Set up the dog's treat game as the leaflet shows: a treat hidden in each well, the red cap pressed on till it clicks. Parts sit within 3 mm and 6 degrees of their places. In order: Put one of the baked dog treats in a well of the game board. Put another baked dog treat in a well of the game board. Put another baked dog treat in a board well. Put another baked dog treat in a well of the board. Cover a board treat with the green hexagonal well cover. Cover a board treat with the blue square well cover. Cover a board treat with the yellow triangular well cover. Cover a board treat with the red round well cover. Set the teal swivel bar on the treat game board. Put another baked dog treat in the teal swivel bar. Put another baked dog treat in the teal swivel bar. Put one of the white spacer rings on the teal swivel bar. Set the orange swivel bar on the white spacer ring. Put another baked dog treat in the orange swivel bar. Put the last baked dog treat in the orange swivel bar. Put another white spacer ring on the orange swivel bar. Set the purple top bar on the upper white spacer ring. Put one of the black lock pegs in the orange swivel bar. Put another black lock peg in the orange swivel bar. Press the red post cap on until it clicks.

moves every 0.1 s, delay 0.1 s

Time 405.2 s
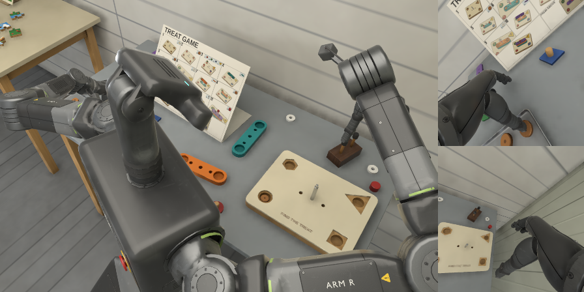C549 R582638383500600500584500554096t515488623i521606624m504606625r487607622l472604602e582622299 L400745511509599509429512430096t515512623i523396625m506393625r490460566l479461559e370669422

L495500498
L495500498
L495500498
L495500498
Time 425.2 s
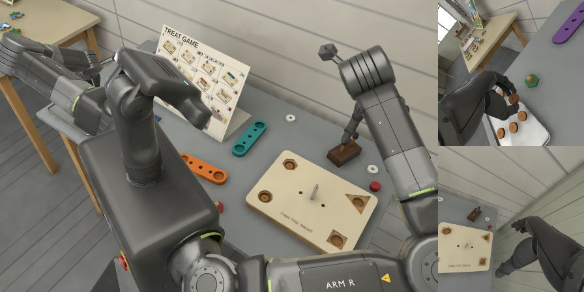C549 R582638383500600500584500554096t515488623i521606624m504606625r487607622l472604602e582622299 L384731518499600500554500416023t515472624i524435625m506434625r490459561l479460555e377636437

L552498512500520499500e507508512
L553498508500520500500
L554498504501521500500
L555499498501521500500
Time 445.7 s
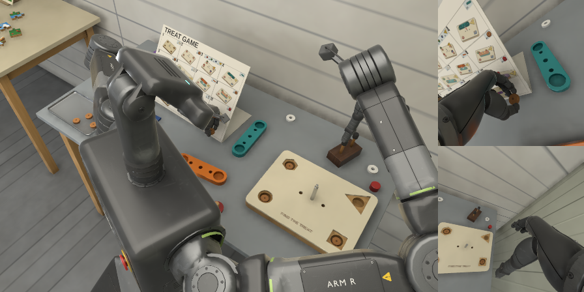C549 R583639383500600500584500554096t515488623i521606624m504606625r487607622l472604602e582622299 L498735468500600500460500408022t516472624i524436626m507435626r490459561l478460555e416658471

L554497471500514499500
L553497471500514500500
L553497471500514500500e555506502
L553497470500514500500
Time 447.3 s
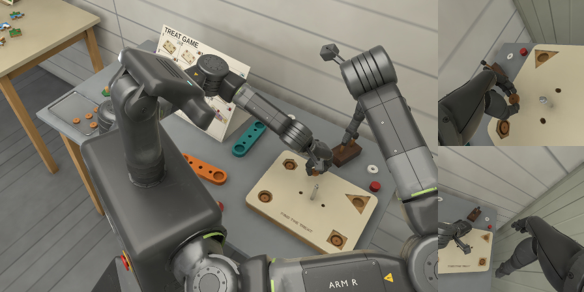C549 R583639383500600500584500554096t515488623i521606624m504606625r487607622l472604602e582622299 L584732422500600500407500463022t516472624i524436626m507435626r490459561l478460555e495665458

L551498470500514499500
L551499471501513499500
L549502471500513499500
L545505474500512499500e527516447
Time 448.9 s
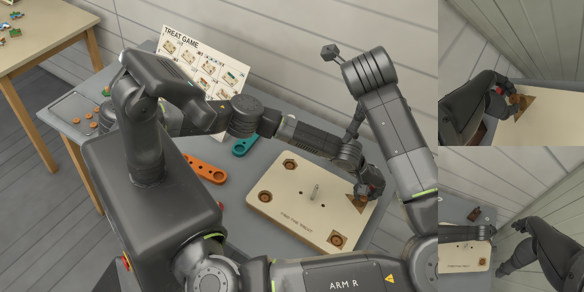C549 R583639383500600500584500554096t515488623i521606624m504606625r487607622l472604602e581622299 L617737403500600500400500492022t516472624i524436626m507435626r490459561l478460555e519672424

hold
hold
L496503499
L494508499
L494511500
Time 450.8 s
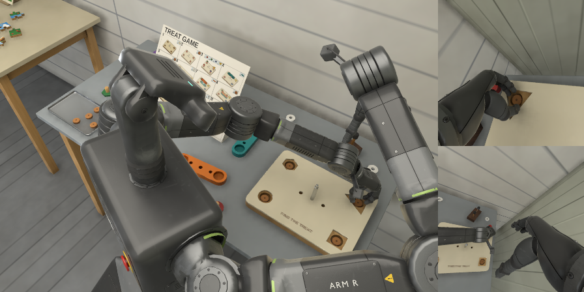C549 R583639383500600500584500554096t515488623i521606624m504606625r487607622l472604602e582622299 L616742403500600500400500492028t515475624i524433626m507432626r490459561l478460555e518675424

Lr500502503
Lr500501503l501501503
hold
Lr500500502
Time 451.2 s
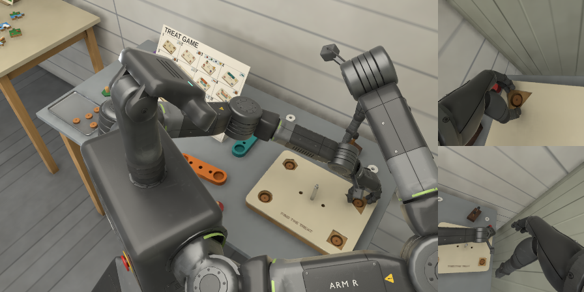C549 R583639383500600500584500554096t515488623i521606624m504606625r487607622l472604602e582622299 L616741403500600500400500492044t515483624i524424626m507423626r490460565l479461559e518675424

hold
Lr500500501
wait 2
L494488502t500501500i499498500m500499500
L487478505500498500500t500497500i499504500m500504500
L473476514500496500500t500495500i500506500m500506500
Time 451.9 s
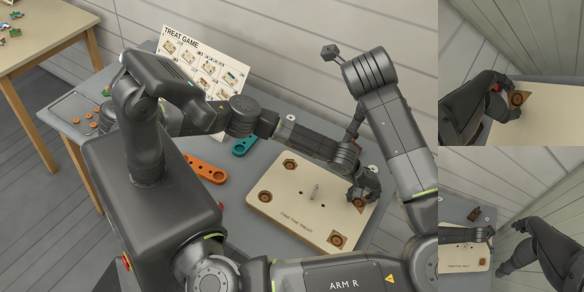C549 R583639383500600500584500554096t515488623i521606624m504606625r487607622l472604602e582622299 L615739403500600500400500491045t515483624i524423626m507423626r490460566l479461559e517674425

L458483520500494500500e475488549
L449490525500493500500t500495500i500504500m500504500e469491551
L445494526500493501500t500492499i499505499m499505499r500500499e464494548
L444498526500492501500t500499500i500501500m500501500r500499500e463498542
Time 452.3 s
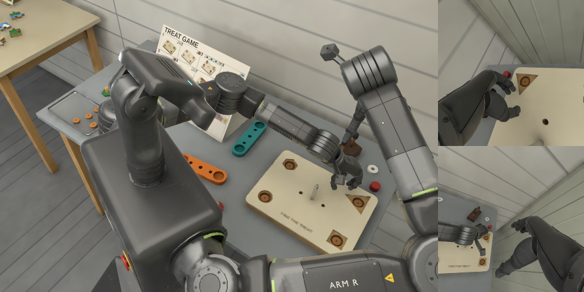C549 R583639383500600500584500554096t515488623i521606624m504606625r487607622l472604602e581622299 L599733411501600500401501483033t515477624i524430626m507429626r490460566l479461559e508669443

L444498526500492501500t499500500e461498538
L445499525499492501500e459499534
L445499526499492501500t500501500i500499500e457499531
L444499526500492501500e456498528
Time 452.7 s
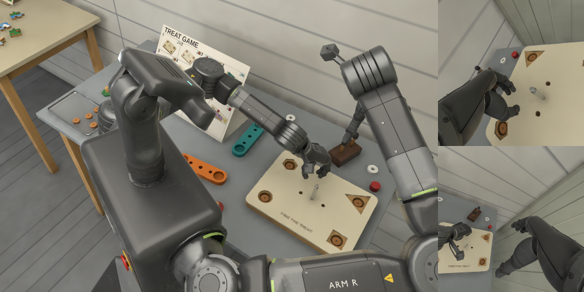C549 R583639383500600500584500554096t515488623i521606624m504606625r487607622l472604602e582622299 L577732421501600500404501472031t515476624i524431626m507430626r490459566l479461559e492669459

L445500526500493501500r500501500e454498525
L445500525500493501500e451498523
L445500526500492501500e450498519
L446500525500492501500e449496516
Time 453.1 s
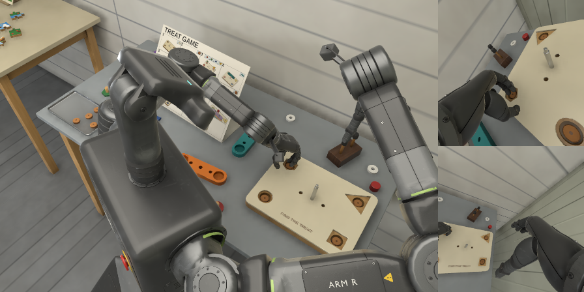C549 R583639383500600500584500554096t515488623i521606624m504606625r487607622l472604602e582622299 L555732431501600500407501463031t515476624i524430626m507430626r490460566l479461559e473668470

L445499526500492501500e446494513
L445499526500493501500e443492510
L446499525500493501500e442491506
L447499526500492500500e442489501
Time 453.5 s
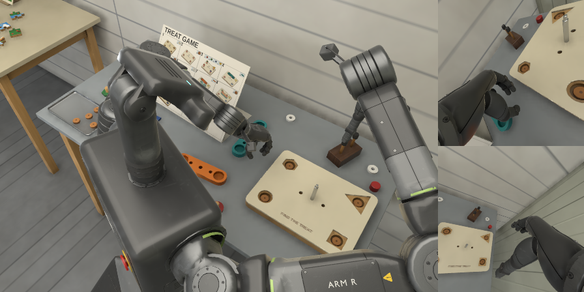C549 R583639383500600500584500554096t515488623i521606624m504606625r487607622l472604602e582622299 L533732441500600500412500453031t515476624i524430626m507430626r490460566l479461559e451666475

L447499526500492500500
L447499527500492501500
L447498527500492501500
L448498528500492500500
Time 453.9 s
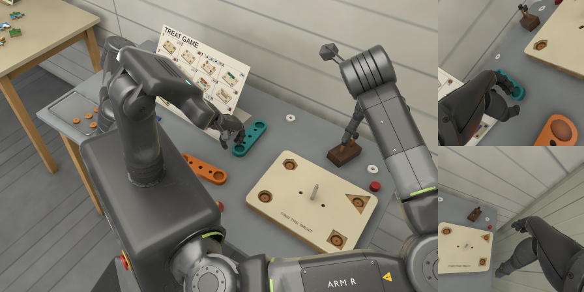C549 R583639383500600500584500554096t515488623i521606624m504606625r487607622l472604602e582622299 L511732452500600500418500443031t515476624i524430626m507430626r490460566l479461559e426661474

L449498528500493500500
L449499529500493500500
L450499529500492501500
L450499531500492501500
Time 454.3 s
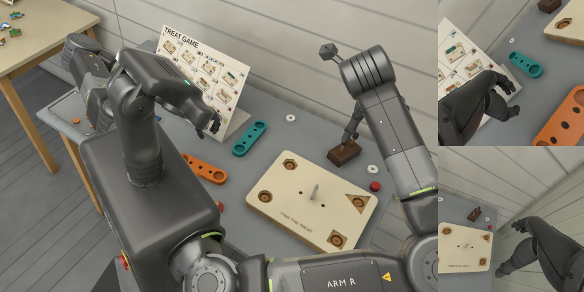C549 R582639383500600500584500554096t515488623i521606624m504606625r487607622l472604602e582622299 L490732464500600500424500435031t515476624i524430626m507430626r490460566l479461559e402653464

L450498532500492500500e460482466
L451498532500492500500
L452498531500492500500
L452499533500492500500
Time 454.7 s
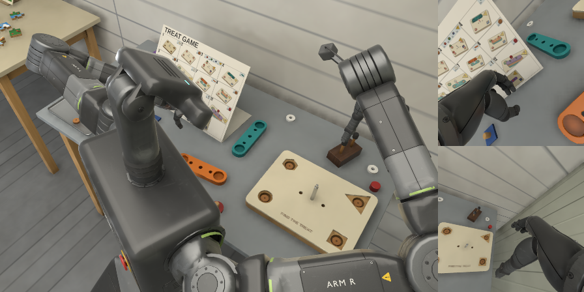C549 R582638383500600500584500554096t515488623i521606624m504606625r487607622l472604602e582622299 L470731476500600500432500427031t515476624i524430626m507430626r490460566l479461559e386645451

L452499533500492500500
L452498534500492501500
L453498534501492501500
L453498535501492500500
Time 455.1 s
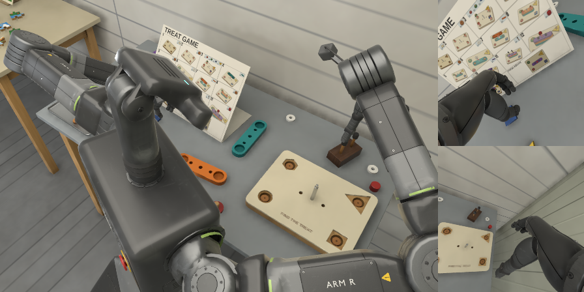C549 R582639383500600500584500554096t515488623i521606624m504606625r487607622l472604602e582622299 L450731490500600500440500420031t515476624i524430626m507430626r490460566l479461559e379637442

L453498535500492500500
L453498535500492500500
L453498535500492500500
L454498534501493501500
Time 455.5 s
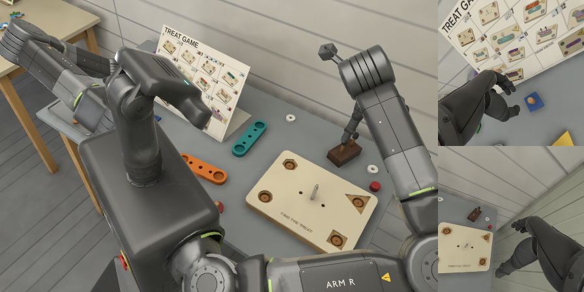C549 R582638383500600500584500554096t515488623i521606624m504606625r487607622l472604602e582622299 L430731503500600500450500414031t515476624i524430626m507430626r490460566l479461559e381629440

L455498534501493501500
L455499534500492500500
L454499535500492500500
L453498535500492501500
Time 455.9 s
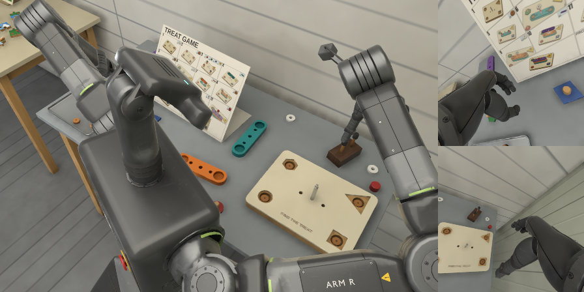C549 R582638383500600500584500554096t515488623i521606624m504606625r487607622l472604602e582622299 L412731517500600500459500409031t515476624i524430626m507430626r490460566l479461559e392621449

L453498534500492501500
L453498533500492500500
L457499530501493500500
L466498524501494501500
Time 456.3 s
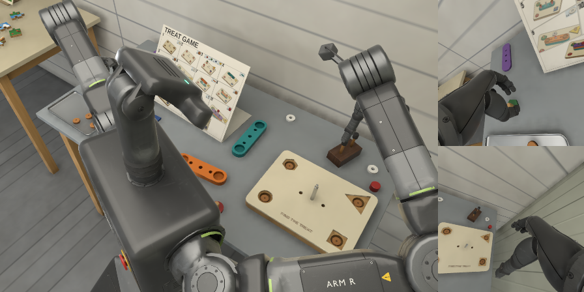C549 R582639383500600500584500554096t515488623i521606624m504606625r487607622l472604602e582622299 L393731531501600499469499405031t515476624i524430626m507430626r490460566l479461559e401625459

L475498518501495501500
L487498509
hold
hold
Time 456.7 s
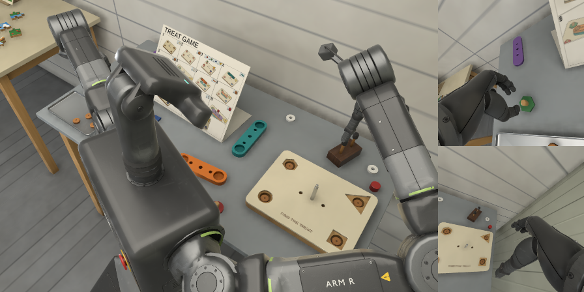C549 R582639383500600500584500554096t515488623i521606624m504606625r487607622l472604602e582622299 L383730537500600500474500404031t515476624i524430626m507430626r490460566l479461559e403633462

hold
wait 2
L502499499
hold
hold
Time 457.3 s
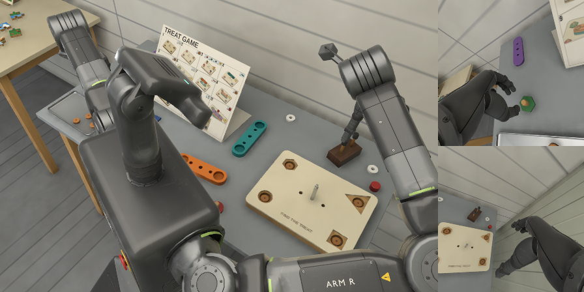C549 R582639383500600500584500554096t515488623i521606624m504606625r487607622l472604602e582622299 L384731537500600500474500403031t515476624i524430626m507430626r490460566l479461559e402633462

hold
L501507499
L501516499
L502525499
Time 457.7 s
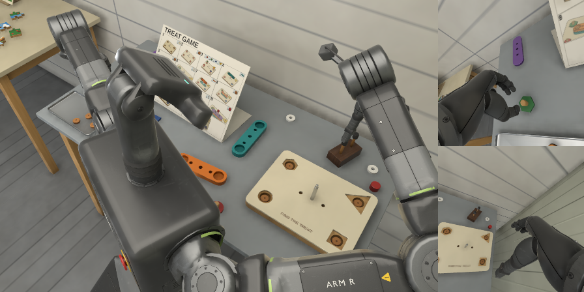C549 R582639383500600500584500554096t515488623i521606624m504606625r487607622l472604602e582622299 L384732537500600500474500404031t515476624i524430626m507430626r490460566l479461559e402633462

L501526499
L501523499
L501518499
L501513499
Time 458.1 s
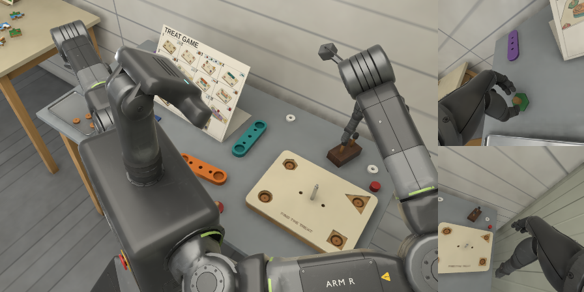C549 R582639383500600500584500554096t515488623i521606624m504606625r487607622l472604602e582622299 L384743537500600500474500404031t515476624i524430626m507430626r490460566l479461559e401642463

L501509499
hold
hold
L501499499
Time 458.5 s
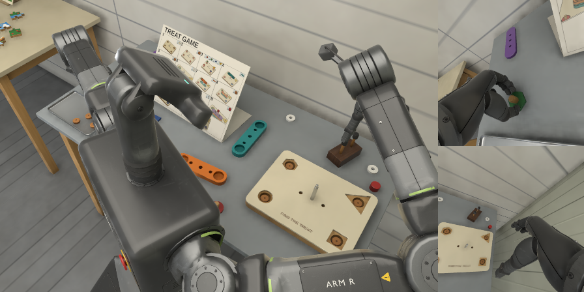C549 R582639383500600500584500554096t515488623i521606624m504606625r487607622l472604602e582622299 L384746537500600500474500403031t515476624i524430626m507430626r490460566l479461559e401646463

Lt500495500i500506500m500506500
hold
Li500506500m500506500
Lt500496500i500506500m500506500
Lt500496500i500506500m500506500
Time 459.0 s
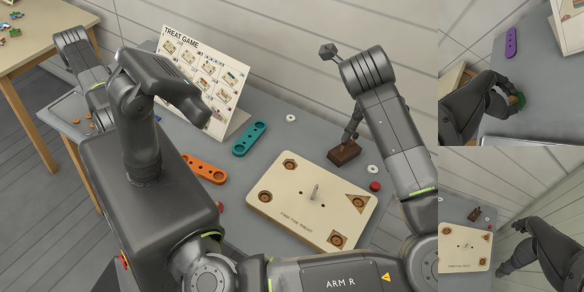C549 R582639383500600500584500554096t515488623i521606624m504606625r487607622l472604602e582622299 L384746537500600500474500403021t515472624i524436626m507436626r490460566l479461559e401646463

Li500506499m500506499
Lt500496500i500506499m500506499
Lt500501500i500506500m500501499
hold
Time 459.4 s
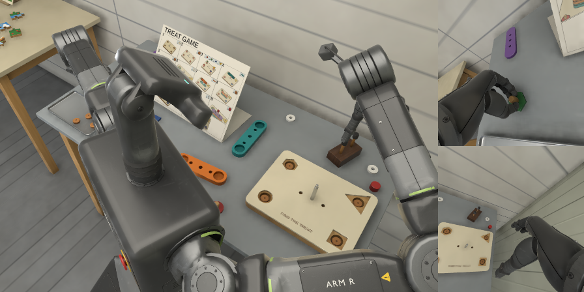C549 R582639383500600500584500554096t515488623i521606624m504606625r487607622l472604602e582622299 L384746537500600500474500403012t515469625i524444625m507442626r490460566l479461559e401646463

Lt500497499i500499500m499502499
Lt500491498i499500499m499504499r500499499l500500499
Lt500490498r500500497l500500497
Lt500492499i499502499m500504499
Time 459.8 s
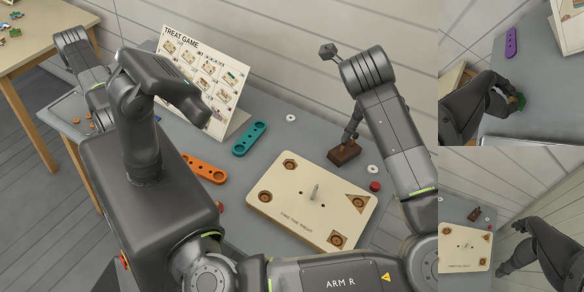C549 R582639383500600500584500554096t515488623i521606624m504606625r487607622l472604602e582622299 L384746537500600500474500403011t515468624i524444625m506442626r490460566l479461559e401646463

Lt500494499m500505498r500500497
Lr500500497l501499498
Lr500500497l501499498
Lt500493498r500500497l500499498
L500497499r500499498l500500498
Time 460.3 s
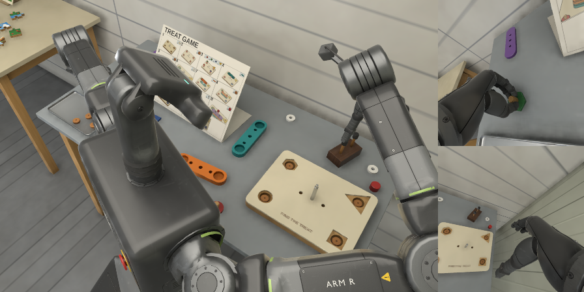C549 R582639383500600500584500554096t515488623i521606624m504606625r487607622l472604602e582622299 L384746537500600500474500403010t515468625i523444625m506442626r490460561l479460555e401646463

L501490499r500499498l500499498
L503481497
L515476489500501500500m500506498r499499498
L528475480500502500500i500503499l500500499
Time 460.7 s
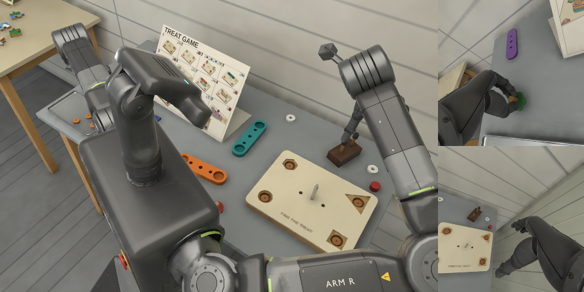C549 R582639383500600500584500554096t515488623i521606624m504606625r487607622l472604602e582622299 L384743537500600500474500403010t516468625i523444625m506442626r490459559l479459553e401642463

L541480471500503500500t499492498r500499499
L544487467500503500500t499491497r500499499l500500499
L537494471m499506497r500499499
L525497481499502500500r500499499l500499499
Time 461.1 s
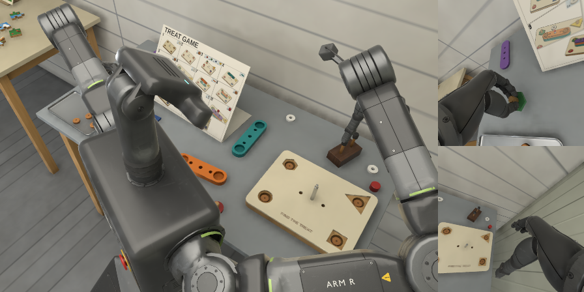C549 R583639383500600500584500554096t515488623i521606624m504606625r487607622l472604602e582622299 L398736527500600501471501404010t515468625i524445625m507442626r490458557l478459552e399627457

L518499486r500499499
L518499487
L518498487500501499500
L518497486500502499500
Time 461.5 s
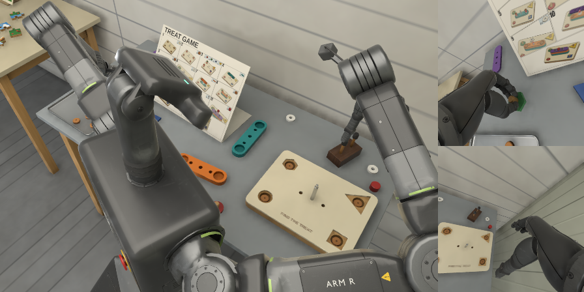C549 R582639383500600500584500554096t515488623i521606624m504606625r487607622l472604602e582622299 L407735521499600500469500405009t515468624i524445625m506442626r490457556l478458551e393625452

L519498484
L521498483500502500500
L522498485
L522498485
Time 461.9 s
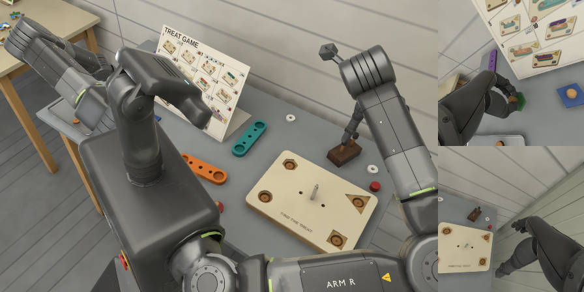C549 R582639383500600500584500554096t515488623i521606624m504606625r487607622l472604602e582622299 L414734515500600500467500406009t515468624i524445625m506442626r490457556l478458551e382631443

L526498483500501500500
L536497475499503500500
L546496468500504500500
L551495464500503500500
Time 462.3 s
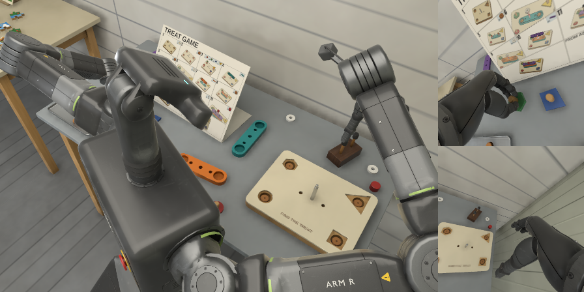C549 R582638383500600500584500554096t515488623i521606624m504606625r487607622l472604602e582622299 L425734508500600500465500406009t515468624i524445625m506442626r490457556l478458551e377637438

L551495465500503500500t500492498m500507497
L552496466500503500500
L553496467500504500500
L554496467499504500500
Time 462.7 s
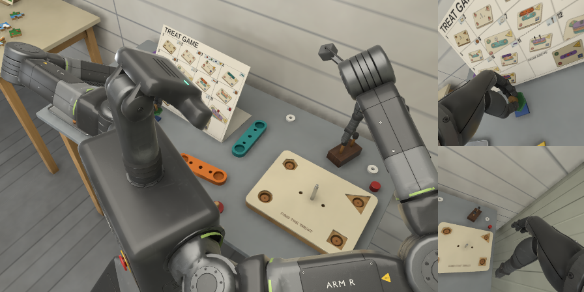C549 R582638383500600500584500554096t515488623i521606624m504606625r487607622l472604602e582622299 L445732495500600500461500408009t515468624i524445625m506442626r490457556l478458551e376644439

L554496468499504500500e522516528
L554496469500503500500
L554496470500503500500
L555496469500504500500
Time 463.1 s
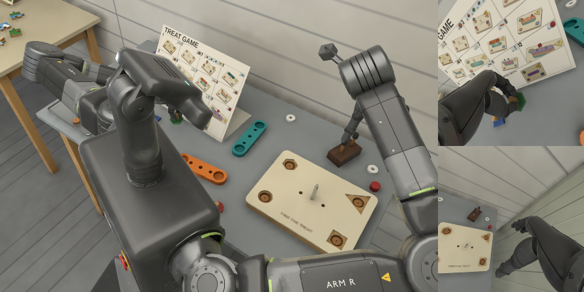C549 R582639383500600500584500554096t515488623i521606624m504606625r487607622l472604602e582622299 L466731482500600500457500410009t515468624i524445625m506442626r490457556l478458551e384650449

L555496471500504500500
L556496472500503500500
L556496473500503500500
L556496473500503500500e567508528
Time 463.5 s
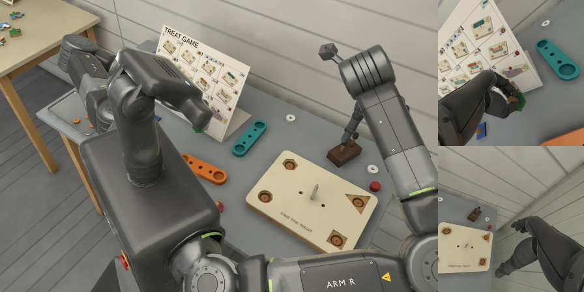C549 R582639383500600500584500554096t515488623i521606624m504606625r487607622l472604602e582622299 L488730471500600500452500412009t515468624i524445625m506442626r490457556l478458551e404654465

L555497474500503500500e569504522
L556496475500504500500e570505515
L556496476500504500500e567504509
L557496475500503500500
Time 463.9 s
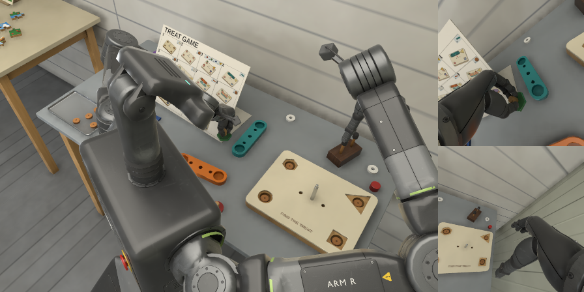C549 R583639383500600500584500554096t515488623i521606624m504606625r487607622l472604602e582622299 L511729462500600500448500414009t515468624i524445625m506442626r490457556l478458551e431657475

L556495476500503500500
L555496476500503500500
L555496476500503500500
L556496475500503499500e559501484
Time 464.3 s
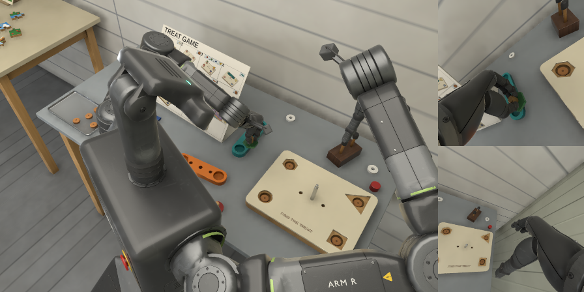C549 R583639383500600500584500554096t515488623i521606624m504606625r487607622l472604602e582622299 L534728452500600500445500417009t515468624i524445625m506442626r490457556l478458551e457659475

L556497476500504499500
L554500477500504499500
L546505480
L532511486500502500500
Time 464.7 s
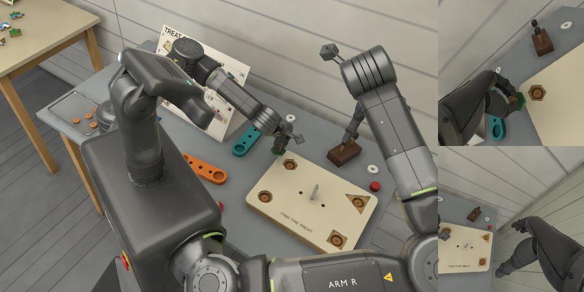C549 R583639383500600500584500554096t515488623i521606624m504606625r487607622l472604602e582622299 L557727443500600500441500419009t515468624i524445625m506442626r490457556l478458551e479660468

L517513493
L506508497
hold
hold
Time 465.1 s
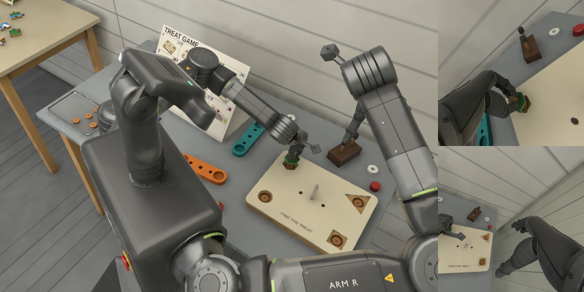C549 R583639383500600500584500554096t515488623i521606624m504606625r487607622l472604602e582622299 L566732439499600500439499420009t515468624i524445625m506442626r490457556l478458551e488663463

hold
hold
hold
L499499500
L498499501
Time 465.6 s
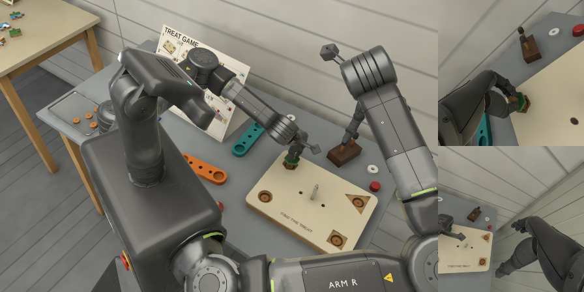C549 R583639383500600500584500554096t515488623i521606624m504606625r487607622l472604602e582622299 L566732439500600500439499420009t515468624i524445625m506442626r490457556l478458551e488663463

hold
L498499500
hold
hold
L499508499502499500500e504502497
